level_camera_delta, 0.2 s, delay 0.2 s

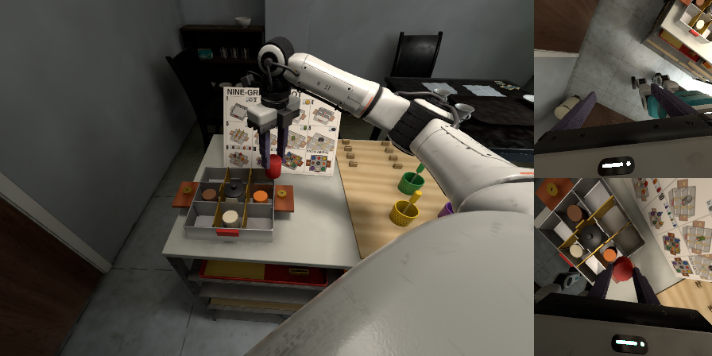R 18 387 465, 0 100 -1, 75 1 66, 46. L -396 76 -73, 0 100 0, 82 0 57, 128. Base. Head -34 45. Camera 572, 0 70 71, 100 0 0

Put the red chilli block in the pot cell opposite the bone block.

R421509538501499501486 L500500500500500500500 B500500500 E501500
